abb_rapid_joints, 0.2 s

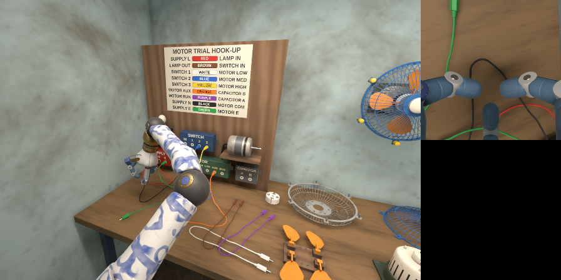R joints 30 56 101 82 -44 90 14, 482 222 116, -8 31 -95, 69 71 17, 22, tips 0 -19 133, 16 9 133, -16 9 133. Torso joints 327. Base. Camera -66 -306 547, 88 35 -33, 37 -93 2
MoveAbsJ [29.6,56.2,100.6,81.7,-43.9,90.3,13.7], vmax, fine, tool0;
g_MoveTo 21.6;
Set_thumb [0.0,-19.0,132.7];
Set_index [16.3,9.4,132.7];
Set_middle [-16.1,9.1,132.6];
Set_torso [326.7];
Set_base [0.0,0.0,0.0];

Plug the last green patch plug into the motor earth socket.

MoveAbsJ [29.3,59.1,102.9,83.3,-43.4,95.2,1.9], vmax, fine, tool0;
g_MoveTo 21.5;
Set_thumb [0.0,-19.3,132.7];
Set_index [16.4,9.5,132.6];
Set_middle [-16.2,9.1,132.6];
